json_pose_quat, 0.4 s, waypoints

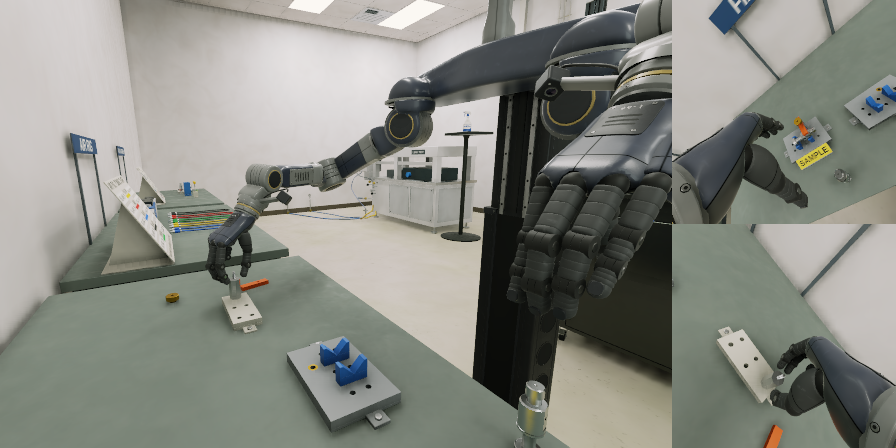R 547 -232 920, 0 0 -100, 92 39 0, 33, tips 15 23 124, 24 71 125, 6 71 126, -10 40 66, -21 39 59. L 374 358 1078, 0 0 -100, -100 0 0, 96, tips 15 12 123, 21 -106 124, 4 -106 125, -13 -107 122, -28 -104 102. Base. Camera 660 497 1178, -44 -87 -21, -89 46 -2
{"right": {"position": [0.547, -0.232, 0.920], "rotation": [0.002, -0.552, -0.834, 0.001], "gripper": 0.033, "thumb": [0.015, 0.023, 0.124], "index": [0.024, 0.071, 0.125], "middle": [0.006, 0.071, 0.126], "ring": [-0.010, 0.040, 0.066], "little": [-0.021, 0.039, 0.059]}, "left": {"position": [0.374, 0.358, 1.078], "rotation": [0.001, 0.707, -0.707, -0.001], "gripper": 0.096, "thumb": [0.015, 0.012, 0.123], "index": [0.021, -0.106, 0.124], "middle": [0.004, -0.106, 0.125], "ring": [-0.013, -0.107, 0.122], "little": [-0.028, -0.104, 0.102]}, "base": [0.000, 0.000, 0.000]}

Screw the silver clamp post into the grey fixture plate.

{"right": {"position": [0.548, -0.230, 0.910], "rotation": [0.001, -0.553, -0.833, 0.001], "middle": [0.006, 0.071, 0.125]}}
